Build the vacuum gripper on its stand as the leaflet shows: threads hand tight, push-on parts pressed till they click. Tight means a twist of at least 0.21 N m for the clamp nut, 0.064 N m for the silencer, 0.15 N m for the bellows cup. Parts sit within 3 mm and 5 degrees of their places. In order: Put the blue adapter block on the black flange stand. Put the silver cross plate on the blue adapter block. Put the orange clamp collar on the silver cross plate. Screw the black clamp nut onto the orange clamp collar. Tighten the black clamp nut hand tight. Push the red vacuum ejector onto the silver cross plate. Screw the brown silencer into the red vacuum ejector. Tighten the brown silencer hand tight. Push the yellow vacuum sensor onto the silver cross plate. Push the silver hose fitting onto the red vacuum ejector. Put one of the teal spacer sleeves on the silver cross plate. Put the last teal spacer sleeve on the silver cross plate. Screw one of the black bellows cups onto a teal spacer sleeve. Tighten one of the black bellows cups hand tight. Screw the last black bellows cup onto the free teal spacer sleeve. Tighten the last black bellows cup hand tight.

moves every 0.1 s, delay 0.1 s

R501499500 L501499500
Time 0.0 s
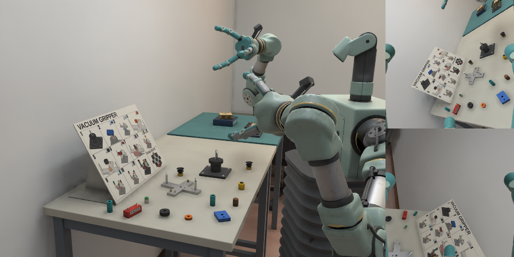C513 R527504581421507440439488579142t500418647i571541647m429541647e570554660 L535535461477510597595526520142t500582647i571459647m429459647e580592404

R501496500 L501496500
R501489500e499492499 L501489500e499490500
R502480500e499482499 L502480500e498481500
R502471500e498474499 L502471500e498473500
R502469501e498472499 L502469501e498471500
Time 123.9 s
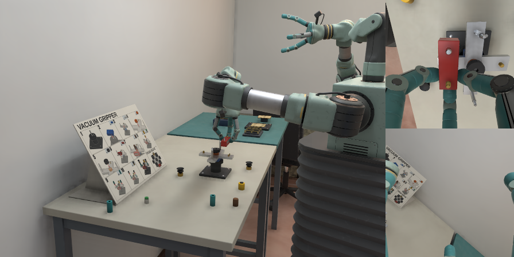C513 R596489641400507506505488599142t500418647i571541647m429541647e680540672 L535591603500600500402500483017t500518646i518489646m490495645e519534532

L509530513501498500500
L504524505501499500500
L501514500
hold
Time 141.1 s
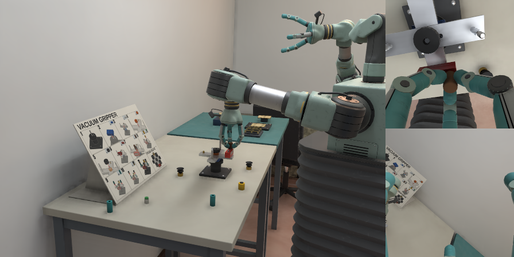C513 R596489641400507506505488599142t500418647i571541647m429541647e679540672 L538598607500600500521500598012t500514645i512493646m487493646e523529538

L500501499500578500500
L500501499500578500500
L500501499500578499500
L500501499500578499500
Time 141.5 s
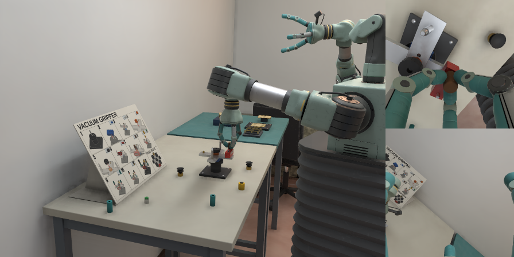C513 R596489641400507506505488599142t500418647i571541647m429541647e679540672 L538598607500600500589500546012t500515646i512493646m487493646e524526539

L501501499500578500500
L501501499500578500500
L501501498500578500500
L501501498500578500500
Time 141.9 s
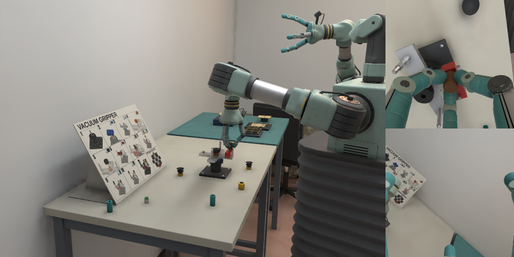C513 R596489641400507506505488599142t500418647i571541647m429541647e679540672 L538598607500600500596500471012t500515646i512494646m487493646e525525539

L501501498500574500500
L500501498500553500500
L500501498500530500500
Li487511492m514507492
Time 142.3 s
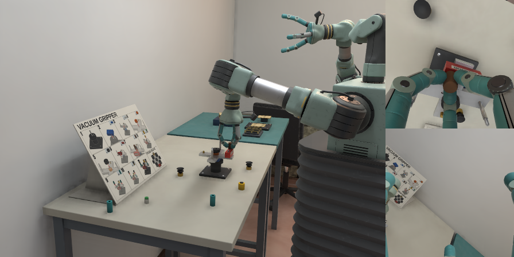C513 R596489641400507506505488599142t500418647i571541647m429541647e679540672 L538598607500600500544500410012t500515646i512493646m487493646e525523539

hold
hold
hold
Lt500494497i493506496m507504496
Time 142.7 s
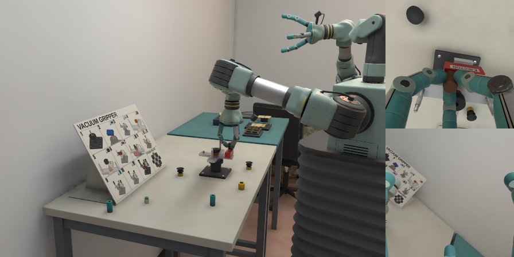C513 R596489641400507506505488599142t500418647i571541647m429541647e679540672 L538598607500600500535500406014t500515646i512493646m487493646e526523539

Lt500499500i499500500m500501500
Lt500501500i501499500m499499500
Lt500503500i502499500m498499500
Lt500503500i503499500m497498500
Lt500503500
Lt500501500
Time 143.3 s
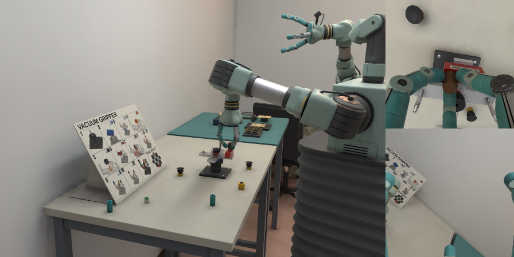C513 R595489641400507506505488599142t500418647i571541647m429541647e679540672 L538599607500600500535500406019t500518646i515492646m485491646e525523539

Lt500501500i502498500
L501498498500487500500i502498500m499499500
L501497499500464500500t500501500i502498500m498499500
L500497499500443500500
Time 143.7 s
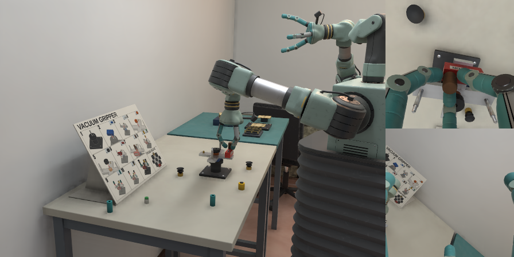C513 R596489641400507506505488599142t500418647i571541647m429541647e679540672 L538599607500600500547500412024t500520646i517490646m483490646e525523539

L500498499500430500500t500501501m499500501
L500498498500426500500
L500498498500425500500e497510500
L500498498500425500500
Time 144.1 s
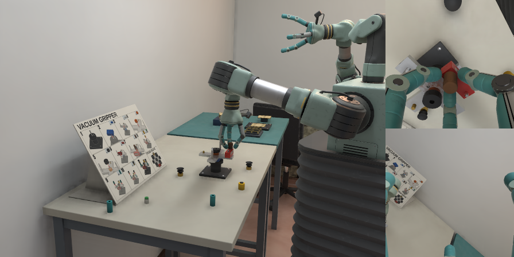C513 R596489641400507506505488599142t500418647i571541647m429541647e679540672 L538599607500600499593500463026t500521647i518490646m482490647e525524539

L500498498501425500500
L500498498500425501500
L501498498500425501500
L501498498500424501500
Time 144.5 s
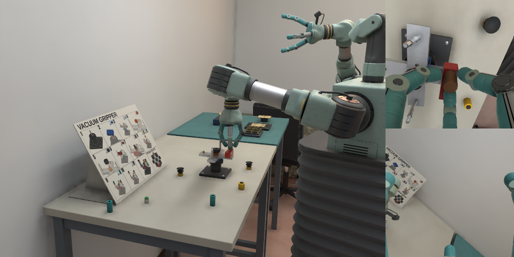C513 R595489641400507506505488599142t500418647i571541647m429541647e679540672 L538598607500600500584500554026t500521647i518490646m482490647e524527539

L501498498500424500500
L500498498500424500500
L500499498500425500500
L500499499500425500500
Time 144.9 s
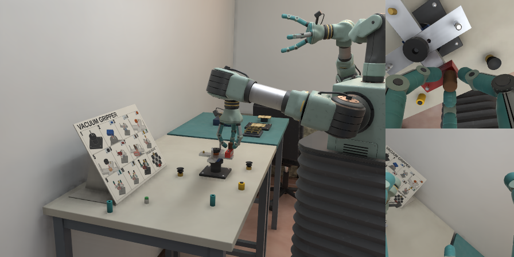C513 R596489641400507506505488599142t500418647i571541647m429541647e679540672 L538598607500600500514500599026t500521647i518490646m482490647e523529538

L500499499500425501500
L501499499500425501500e498515500
L501499498500424501500
L501499498500424500500
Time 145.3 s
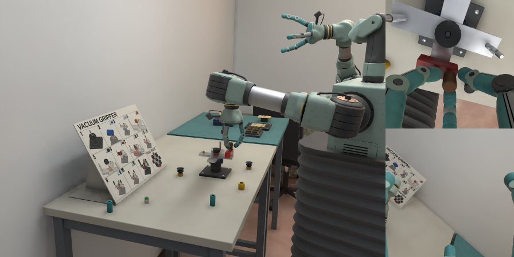C513 R596489641400507506505488599142t500418647i571541647m429541647e679540672 L538598607500600500435500576026t500521647i518490646m482490647e522533538

L500499498500424500500
L500499499500425500500
L500499499500425500500
L500499499500425500500
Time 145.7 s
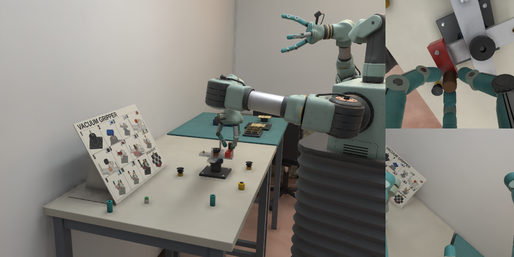C513 R595489641400507506505488599142t500418647i571541647m429541647e679540672 L538598607500600500401500511025t500521647i518490646m482490647e522536538

L500499498500425501500
L500499498500425501500
L501498498500425500500
L501499498500424500500
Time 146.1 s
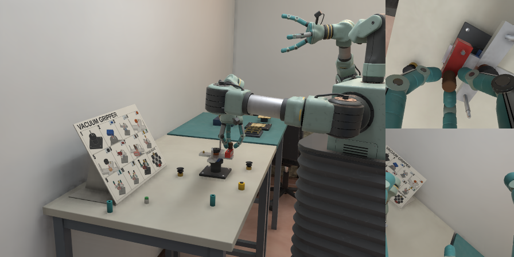C513 R596489641400507506505488599142t500418647i571541647m429541647e679540672 L538598607500600500426500432025t500521647i518490646m482490647e522541538

L501499499500424500500
L500499499500437500500
L500499499500460500500
L500499498
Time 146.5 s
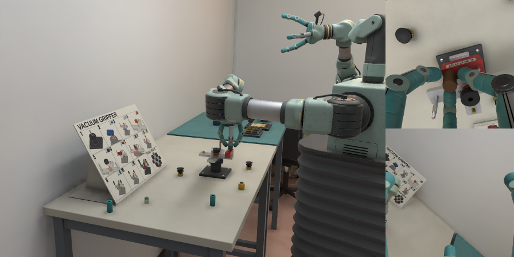C513 R596489641400507506505488599142t500418647i571541647m429541647e679540672 L538598607500600500497500400025t500521647i518490646m482490647e522546539

hold
hold
hold
Lt500495500i497502500m504502500
Lt500494500i496502500m505503500
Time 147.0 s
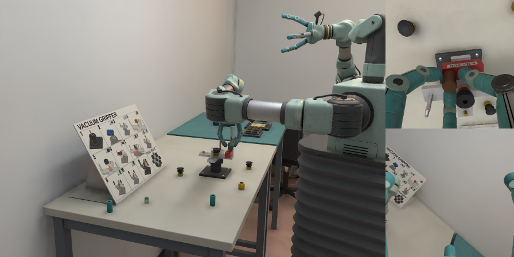C513 R596489641400507506505488599142t500418647i571541647m429541647e679540672 L538598607500600500506500400024t500520647i518490646m483490647e522547539

Lt500494500i496502500m505503500
Lt500494500i496502500m505503500
Lt500499499i496502500m505503499
Lt500497499i499501500m503501499
Lt500493496i493504496m508505495
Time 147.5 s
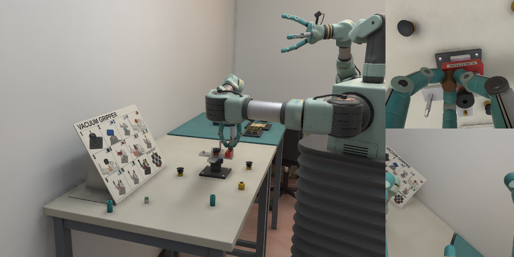C513 R596489641400507506505488599142t500418647i571541647m429541647e679540672 L538598607500600500506500400014t500515647i514492647m487493647e522546539

Lt500487494i487508492m514508491
Lt500485492i484509490m517510489
Lt500486493
L501499499500504500500
L501499499500523500500
L501499499501546500500
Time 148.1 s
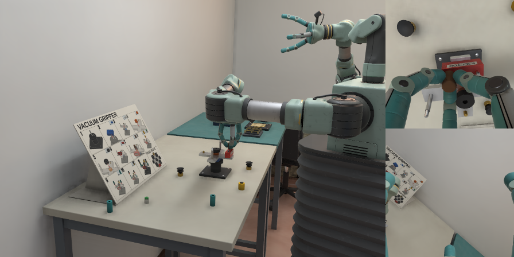C513 R595489641400507506505488599142t500418647i571541647m429541647e679540672 L538598607500600500504500400012t500514647i513492646m488493646e522546539

L501499499501564500500
L500499498501571500500
L500499499500573500500
L501499498500574500500e501490501
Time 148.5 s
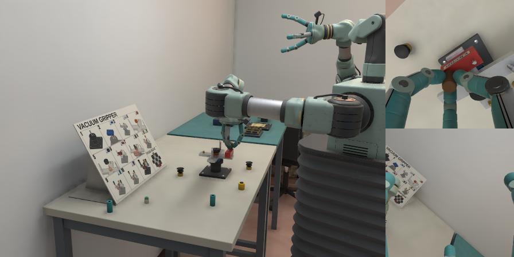C513 R595489641400507506505488599142t500418647i571541647m429541647e679540672 L538598607500600500448500414012t500514647i513492646m488494646e521543538

L501499498500574500500
L501499498500575500500
L500499498500574500500
L501499498500574500500
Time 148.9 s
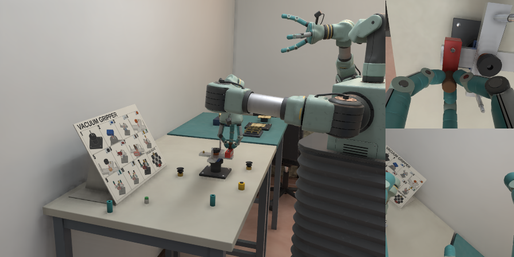C513 R595489641400507506505488599142t500418647i571541647m429541647e679540672 L538598607500600500400500492012t500514647i512492646m488494646e522537538

L500499498500574500500
L500499498500574500500i486510491m517508490
L500499498500574500500
L500499498500574500500
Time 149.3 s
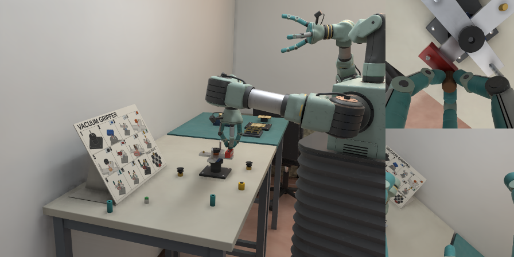C513 R596489641400507506505488599142t500418647i571541647m429541647e679540672 L538598607500600500421500561012t500514647i513492646m488494646e522534538

L500500498500574500500
L500499498500575500500
L500499498500575500500
L499499498500575500500
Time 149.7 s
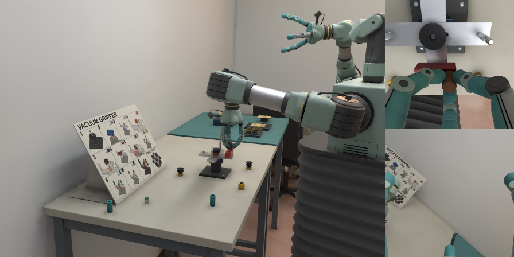C513 R596489641400507506505488599142t500418647i571541647m429541647e679540672 L538599607500600500503500600012t500514647i513493646m488493646e523529538

L499499498500574500500
L499500498500574500500
L499500498500574500500
L499499499500574500500
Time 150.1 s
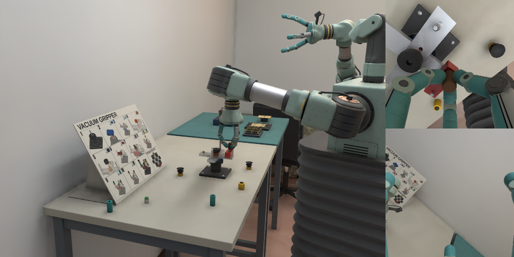C513 R596489641400507506505488599142t500418647i571541647m429541647e679540672 L538599607500600500569500572012t500514647i513493646m488493646e524527539

L499499499500574500500
L499500499500574500500
L500500499500574500500
L500500499500574500500
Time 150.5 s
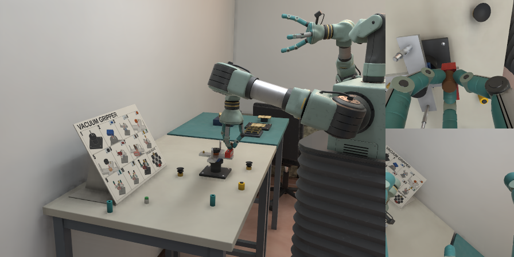C513 R596489641400507506505488599142t500418647i571541647m429541647e679540672 L538599607500600500599500486012t500514647i513493646m488493646e525524539

L500499499500575500500
L500499499500571500500
L500499499500551500500
L500500499500528500500
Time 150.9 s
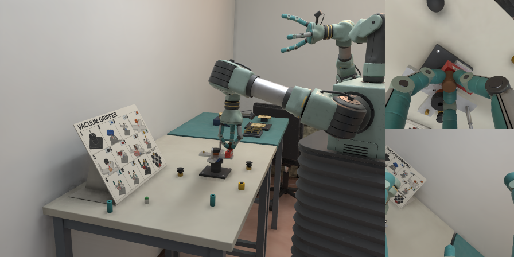C513 R595489641400507506505488599142t500418647i571541647m429541647e679540672 L538599607500600500557500418012t500514647i513493646m488493646e526522539

hold
hold
hold
hold
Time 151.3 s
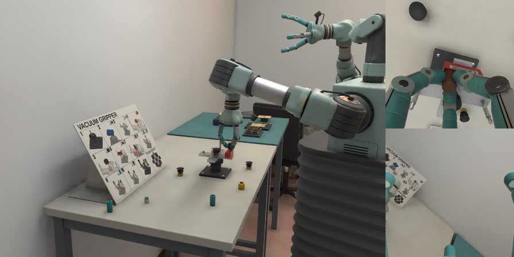C513 R596489641400507506505488599142t500418647i571541647m429541647e679540672 L538599607500600500544500410012t500514647i513493646m488493646e526522540

Lt500493497i492505496m508505496
Lt500499500i499500500m501500500
Lt500502500i501499500m499499500
Lt500503500i502499500m498499500
Lt500503499i503498499m497498499
Lt500505500i505497500m495497500
Lt500504500i503498500
L501498498
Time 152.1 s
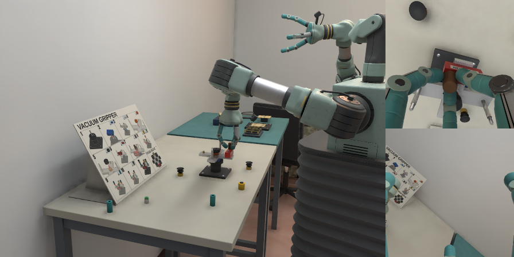C513 R595489641400507506505488599142t500418647i571541647m429541647e679540672 L538599607500600500544500410023t500519647i517490646m483491646e526522540

L501498498500487500500m499499500
L500498498500465500500
L500498498501443500500e497509500
L500498499501431500500
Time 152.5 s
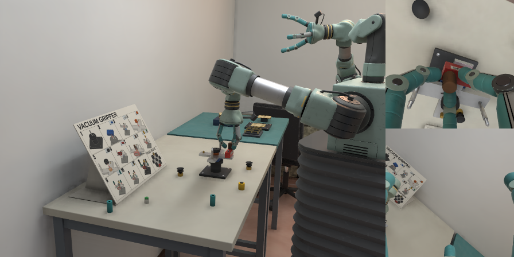C513 R596489641400507506505488599142t500418647i571541647m429541647e679540672 L538599607500600499555500416026t500521647i518489646m482490647e526522540

L501498499501426500500
L500498498500425500500
L500498498500424500500
L500499498500424500500
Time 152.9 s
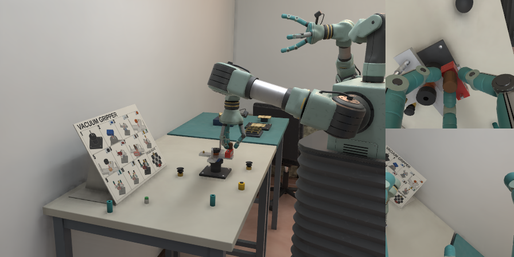C513 R595489641400507506505488599142t500418647i571541647m429541647e679540672 L538599607500600500598500481026t500521647i518489646m482489647e525525539

L501499498500425500500
L501499499500425500500
L500498498500425500500
L500498499500424501500
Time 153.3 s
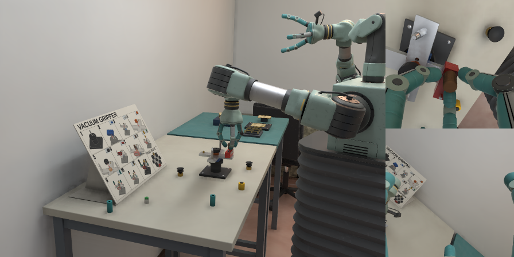C513 R596489641400507506505488599142t500418647i571541647m429541647e679540672 L538599607500600500579500562026t500521647i518489646m482489647e524527539

L500499498500424501500
L501499498500425501500
L501499499500425500500
L501498499500425500500
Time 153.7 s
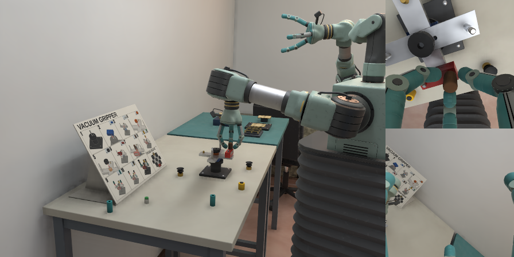C513 R596489641400507506505488599142t500418647i571541647m429541647e679540672 L538599607500600500505500600026t500521647i518489646m482489647e523529538

L500499499500424500500e498515501
L500499498500424500500
L500499498500424501500
L500499498500425501500
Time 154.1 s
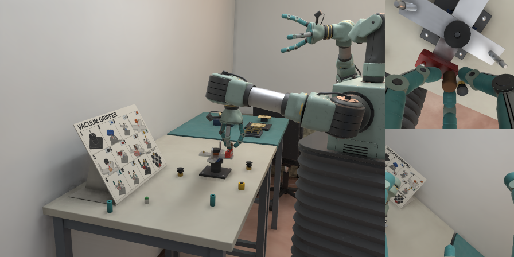C513 R596489641400507506505488599142t500418647i571541647m429541647e679540672 L538598607500600500428500569026t500521647i518489646m482489647e522533538

L500499498500425501500
L501499498500425500500
L501499498500425500500
L500499499500424500500
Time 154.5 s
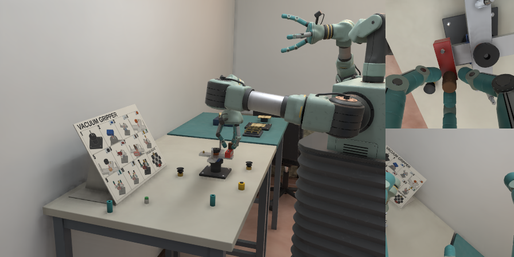C513 R596489641400507506505488599142t500418647i571541647m429541647e679540672 L538599607500600500400500491026t500521647i518489646m482489647e522537538

L500499499500424500500
L500499499500424500500
L501499498500425500500
Re499501500 L501499498500425500500e501520503
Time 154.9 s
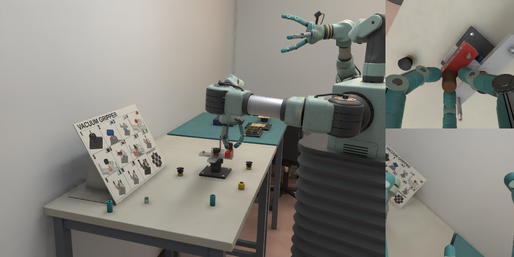C513 R596489641400507506505488599142t500418647i571541647m429541647e679540672 L538599607500600500442500419026t500521647i518489646m482489647e521542538

L501499498500438500500
L500499499500460500500
hold
L500499499
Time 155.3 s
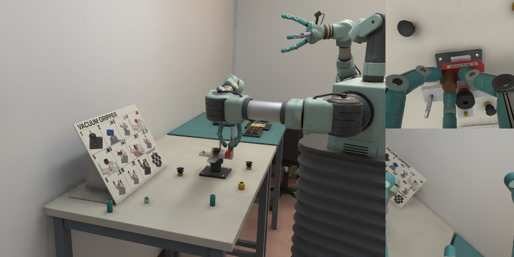C513 R596489641400507506505488599142t500418647i571541647m429541647e679540672 L538598607500600500511500401026t500521647i518489646m482489647e522547539

hold
hold
Lt500495500i497502501m504502500
hold
Lt500494500i496502500m504503500
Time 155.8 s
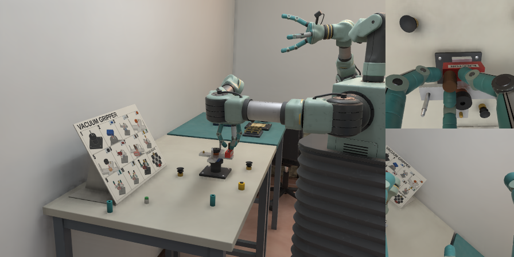C513 R596489641400507506505488599142t500418647i571541647m429541647e679540672 L538599607500600500516500401025t500520647i518490646m482490647e522547539

Lt500494500i495503500m505503500
Lt500499500i495503500m505503500
Li495503500m503501500
Lt500493497i494504496m506503496
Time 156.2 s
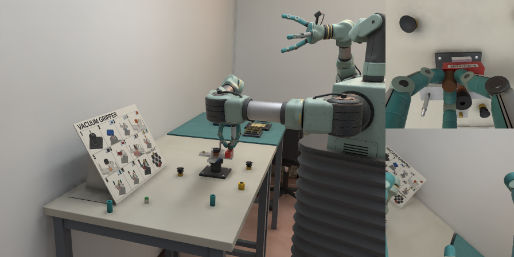C513 R596489641400507506505488599142t500418647i571541647m429541647e679540672 L538598607500600500515500401015t500515648i514492648m487492647e522547539

Lt500488494i488507492m512507492
hold
L500499498t500489495
L500499498500504501500
L500500498500524500500i488507493
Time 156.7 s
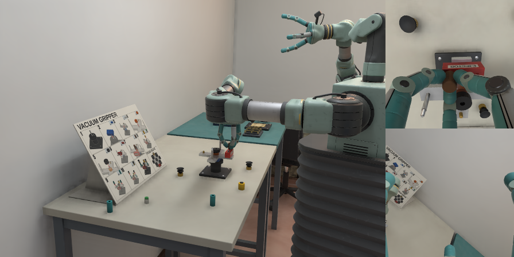C513 R596489641400507506505488599142t500418647i571541647m429541647e679540672 L538599607500600500515500401013t500514647i513492647m488493646e522547539

L500500499500547500500m512507493
L500500499501565500500t500489495i488508493m512508493
L500499499501573500500i487509492m513508492
L500499498501575500500t500487494i485510491m515509491
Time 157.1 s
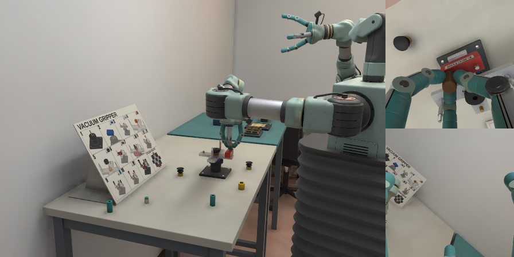C513 R596489641400507506505488599142t500418647i571541647m429541647e679540672 L538599607500600500455500410012t500514647i512492646m487493646e521543538

L500499499500576500500t500486493i485510490
L500500499500576500500
L500499499500576500500
L500499498500576500500
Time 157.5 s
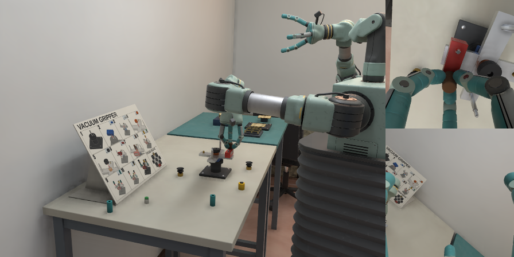C513 R596489641400507506505488599142t500418647i571541647m429541647e679540672 L538599607500600500403500476012t500513646i512492646m488493646e522538538

L501499498500576500500
L501499498500577500500
L500499498500577499500
L500499498500576499500
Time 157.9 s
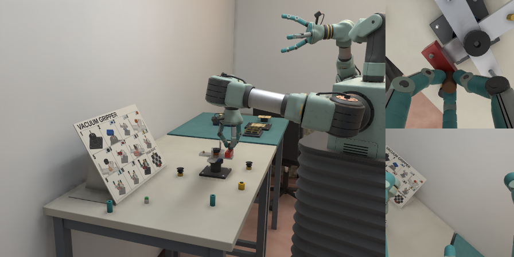C513 R595489641400507506505488599142t500418647i571541647m429541647e679540672 L538599607500600500419500558012t500513646i512492646m487493646e522533538

L500499498500576499500e502495501
L500499498500576500500
L500500498500576500500
L500499498500576500500
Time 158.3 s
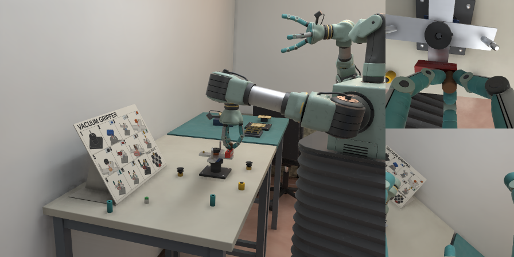C513 R596490641400507506505488599142t500418647i571541647m429541647e679540672 L538599607500600500481500598012t500513646i512492646m487493646e523531538

L500500498500576500500
L500499498500576500500
L500499498500577500500
L500500498500577500500
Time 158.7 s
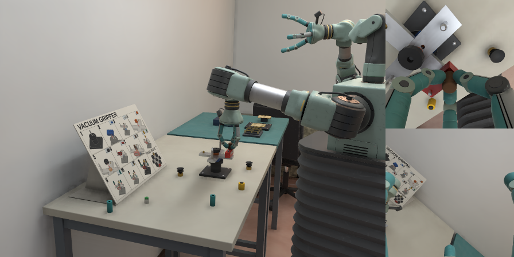C513 R596489641400507506505488599142t500418647i571541647m429541647e679540672 L538599607500600500570500572012t500513646i512492646m487493646e524527539

L500500498500577499500
L500499498500576500500
L500499498500576500500
L500500498500576500500
